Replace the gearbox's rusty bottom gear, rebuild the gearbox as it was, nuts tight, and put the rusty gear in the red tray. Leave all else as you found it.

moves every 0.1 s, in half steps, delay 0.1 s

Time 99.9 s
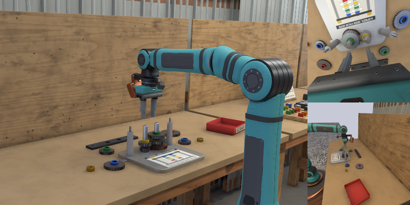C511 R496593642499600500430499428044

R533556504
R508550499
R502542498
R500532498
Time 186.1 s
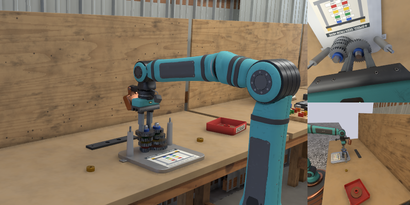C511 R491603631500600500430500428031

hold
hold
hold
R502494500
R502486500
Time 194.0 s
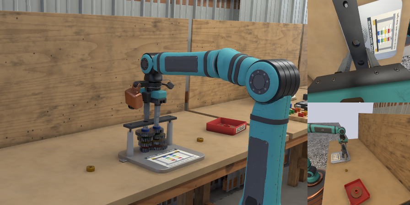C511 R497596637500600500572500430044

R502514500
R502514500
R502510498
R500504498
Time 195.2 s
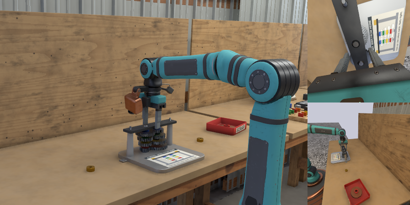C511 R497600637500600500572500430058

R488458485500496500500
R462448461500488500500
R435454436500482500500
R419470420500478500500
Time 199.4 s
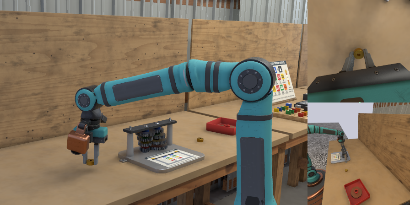C511 R445620585500600500599500486028

R523374521500458500500
R536378531500456500500
R557400551500456500500
R574428567500456500500
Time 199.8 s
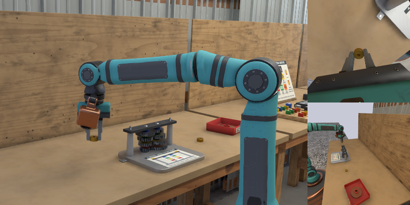C511 R447601588500600500600500509028

R588460581502456500500
R594484586502456500500
R597502590502456500500
R595510588502458498500
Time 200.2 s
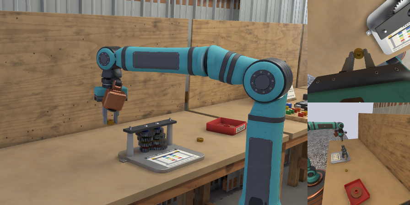C511 R462588602499600500592501540028

R576516573502466498500
R553524549502476498500
R528520525502486500500
hold
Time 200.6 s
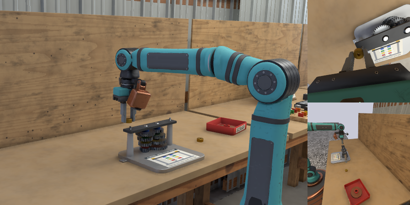C511 R475590615500600499581501558028

hold
hold
R502506500
R502514500
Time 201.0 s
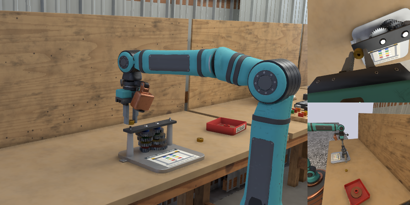C511 R478592617500600500579500562028

R502518500
R502518498
R502514498
R502514500
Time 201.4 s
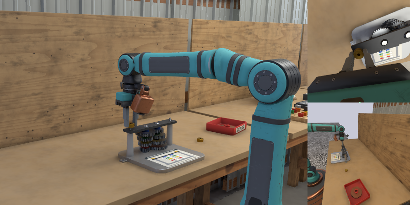C511 R478596617500600500579500562028

R502506500
hold
hold
R502502500500546500500
R502502500500594500500
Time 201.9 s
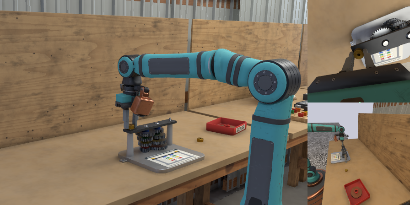C511 R478597617500600500579500561028

R502502500500628500500
R502502500500632500500
R502502500500632500500
R502502500500634500500
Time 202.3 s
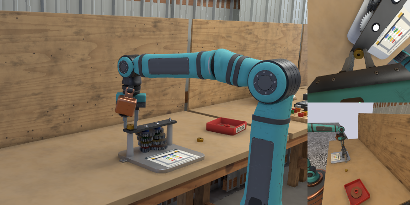C511 R478597617500600500600500491028

R502502500500634500500
R502502500500634500500
R502502500500634500500
R502502500500634500500
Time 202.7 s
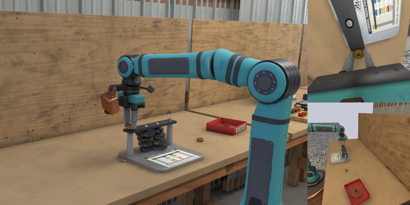C511 R478597617500600500568500426028

R504500499500634500500
R504500499500632500500
R504500499500634500500
R504500499500634500500
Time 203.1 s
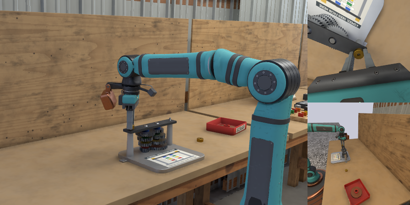C511 R478597617500600500481500402028

R504500499500634500500
R502500500500634500500
R502500500500634500500
R502500500500634500500
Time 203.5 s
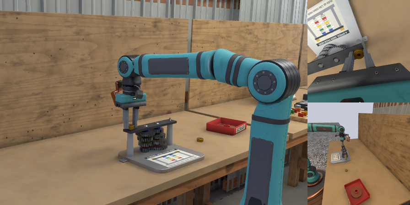C511 R478597617500600500414500449028

R502500500500632500500
R502500500500632500500
R502500500500632500500
R502498500500632500500
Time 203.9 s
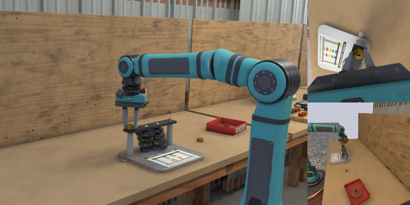C511 R478597617500600500405500530028

R502498500500632500500
R502498500500632500500
R502498500500632500500
R502498500500632500500
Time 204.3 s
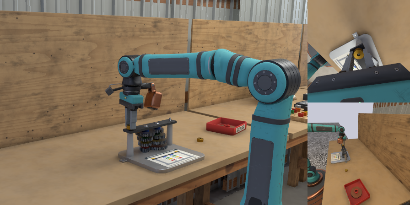C511 R478597617500600500458500591028

R502498500500632500500
R502498500500624500500
R502498500500586500500
R502498500500542500500
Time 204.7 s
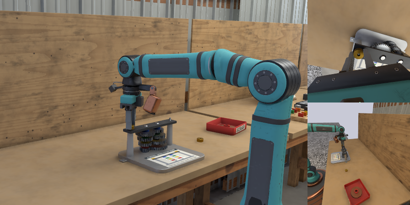C511 R478597617500600500536500593028

hold
hold
hold
R502498500500498500510
hold
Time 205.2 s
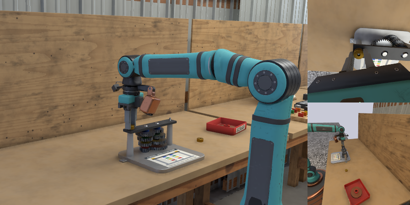C511 R478597617500600500546500589028

hold
R502498500500500500500
R502498498500476500500
R502498498500430500500
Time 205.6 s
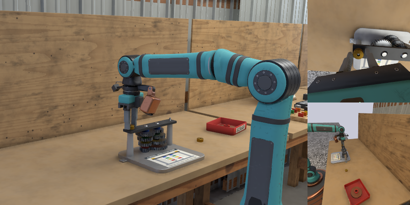C511 R478597617500600500545500589038

R502498498500390500500
R502498500500372500500
R502498500500368500500
R502498498500368500500
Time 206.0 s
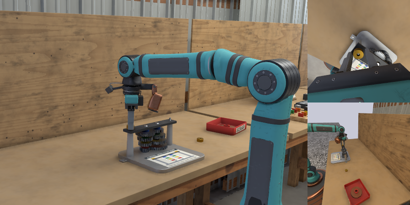C511 R478597617500600500481500598038

R502498498500368500500
R502500498502368500500
R502500500500368502500
R502498498500368502500
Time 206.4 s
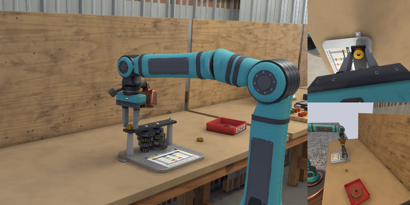C511 R478597617500600500414500552038

R502498500500368500500
R502498498502366500500
R502498498500366500500
R502498498500368502500
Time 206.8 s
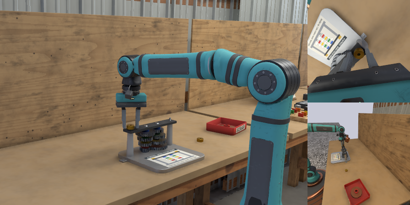C511 R478597617501600500404501471038

R502498500500368500500
R502500500500368500500
R500500500500368500500
R502500498498368500500
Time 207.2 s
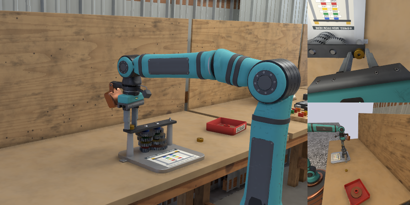C511 R478597617501600500449501414038

R502498498498368500500
R502498498500368500500
R502498500500392502500
R502498500500438500500
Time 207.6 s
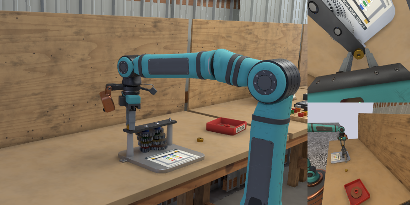C511 R478597617500600500538500408038

R502498500500478500500
hold
R502498498500500500462
hold
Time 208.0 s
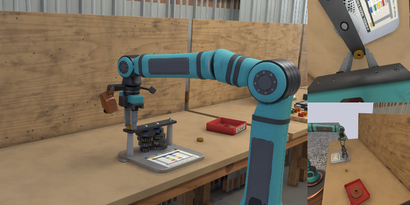C511 R478597617500600500554500416038

hold
hold
R502498500500526500500
R502500500500570500500
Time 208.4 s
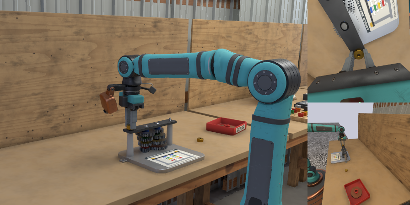C511 R478597617500600500554500416028

R502500500500610500500
R500500500500628500500
R500500500500632500500
R500500500500632500500
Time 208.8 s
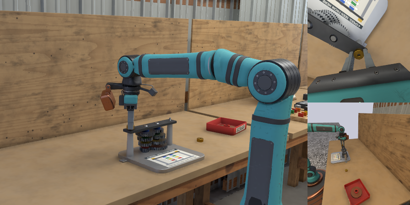C511 R478597617500600500491500400028

R500500500500634500500
R500500500500634500500
R500500500500634500500
R502500502502632500500
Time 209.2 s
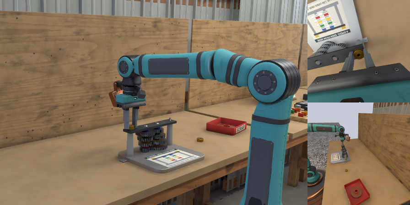C511 R478597617500600500420500440028

R502500502502632500500
R502500502502634500500
R502500502502634500500
R502500502502634500500
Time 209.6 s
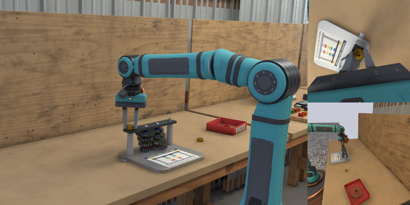C511 R478597617500600500402500519028

R502500502500634500500
R504500501500634500500
R504500501500632500500
R504500501500632498500
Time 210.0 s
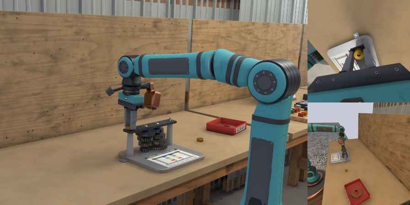C511 R477597617500600500448500586028

R504500501500634498500
R504500499500634498500
R504500499500608498500
R504500499500564498500
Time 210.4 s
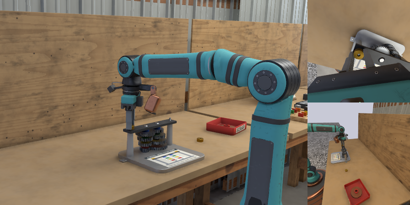C511 R477597617500600500519500598028

hold
hold
hold
R504500499500500500510
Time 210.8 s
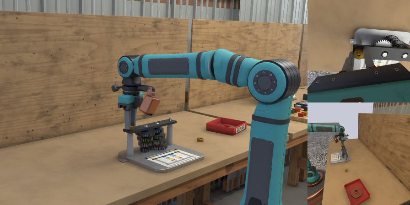C511 R477597617500600500545500589028

hold
hold
hold
R502498498500492498500
R502498498500454500500
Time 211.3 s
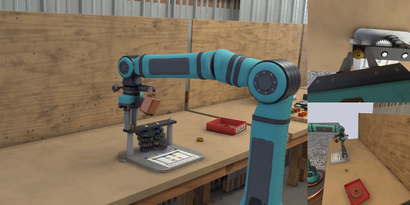C511 R478597617500600500545500589038

R502498498500410500500
R502498500500378500500
R502498500500368500500
R502498500500366500500
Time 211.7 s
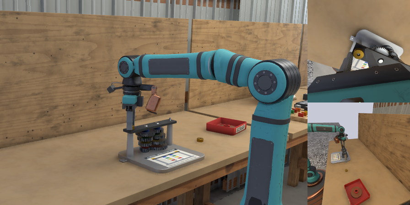C511 R478597617500600500502500600038

R502498498500368500500
R502498498500368500500
R502500498500368500500
R502498498500368502500
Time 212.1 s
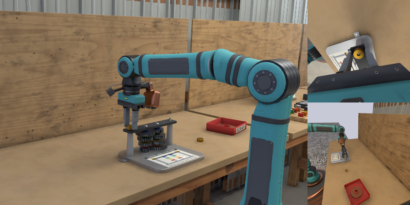C511 R478597617500600500427501568038

R502498498500368502500
R502498500500368502500
R502500500500368500500
R502500500500368500500
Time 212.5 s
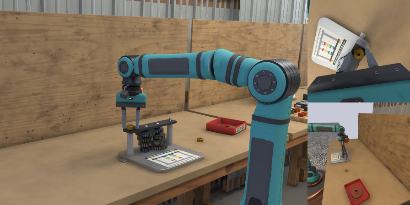C511 R478597617500600500400500491038

R502498498500368500500
R502498498500368502500
R502498498500368502500
R502498500500366502500
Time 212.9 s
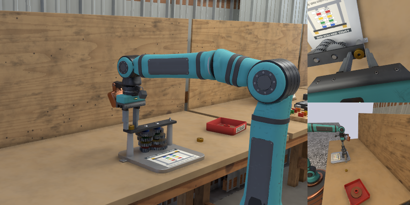C511 R478597617501600500439500420038

R500498500500366500500
R500498500500368500500
R502500498500376500500
R502498498500414500500
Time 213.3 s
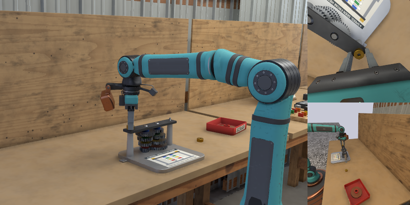C511 R478597617500600500519500402038

hold
hold
R502500500500500500462
hold
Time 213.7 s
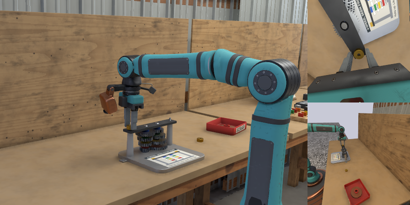C511 R478597617500600500554500416038

hold
hold
R502498500500508500500
R502500500500546500500
R502500500500592500500
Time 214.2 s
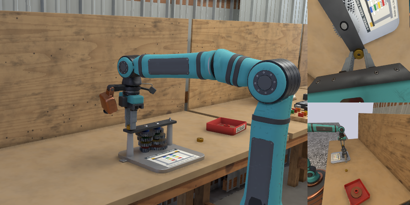C511 R478597617500600500553500416028

R502500500500622500500
R502500500500632500500
R502500500500634500500
R502500500500634500500
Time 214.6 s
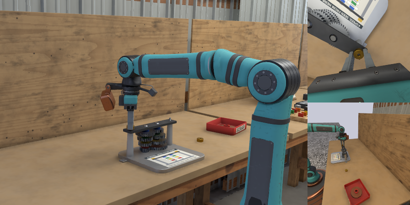C511 R478597617500600500492500400028

R502500500500634500500
R502500500500634500500
R502500500500634500500
R502500500500634500500
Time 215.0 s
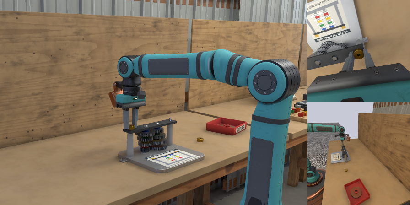C511 R478597617500600500420500440028

R502500500500634500500
R502500500502634500500
R502500500502634500500
R502500500500634500500
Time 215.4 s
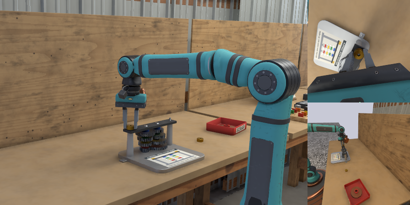C511 R478597617500600500400500508028

R502500500500632500500
R502500500500632500500
R502500500500632500500
R504500499500632500500
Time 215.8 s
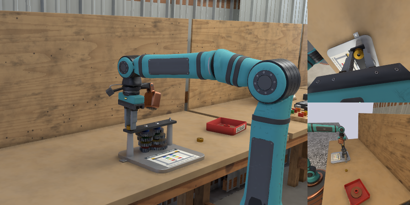C511 R478597617500600500440500580028

R504500499500632500500
R504500499500626500500
R504500499500586500500
R504500499500542500500
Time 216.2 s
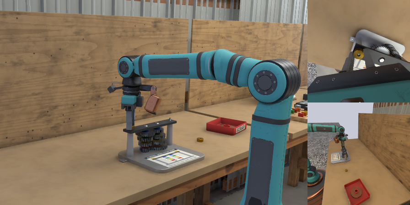C511 R478597617500600500528500596028

hold
hold
hold
R504500499500500500510
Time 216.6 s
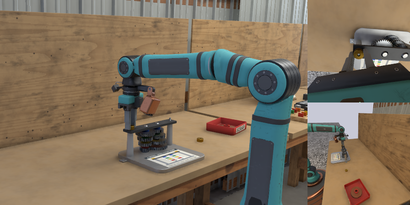C511 R478597617500600500546500589028

hold
hold
hold
R500498498500474500500
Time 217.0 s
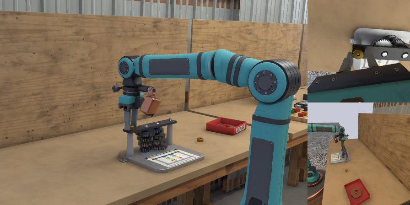C511 R478597617500600500546500589038

R500498498500432500500
R500498498500394500500
R502498500500376500500
R502498500500374500500
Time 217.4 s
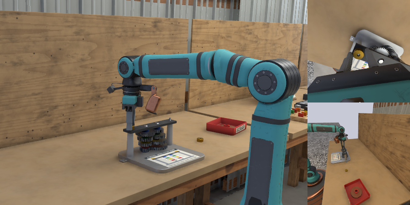C511 R478597617500600500503500600038

R502498500500372500500
R502498498502372500500
R502498498502372500500
R502498498500374500500
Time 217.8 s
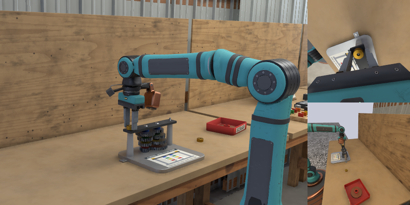C511 R478597617500600500430500571038

R502500498500374500500
R502500498500372500500
R502498498500372502500
R502498500500372500500
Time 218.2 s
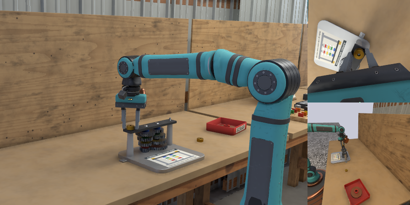C511 R478597617500600500400500509038

R502498500500374500500
R502498500500372500500
R502498498500372502500
R502498498500372502500
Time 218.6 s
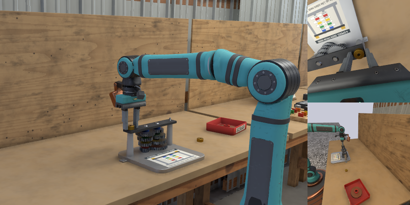C511 R478597617501600500432500427038

R502498498500374500500
R502498500500374500500
R502500500500374500500
R502500500498372500500
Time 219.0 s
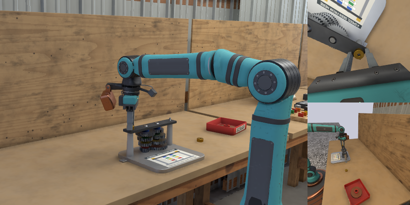C511 R478597617500600500505500400038

R502498500500372500500
R500498500500372500500
R502498498500374500500
R502500498500372500500
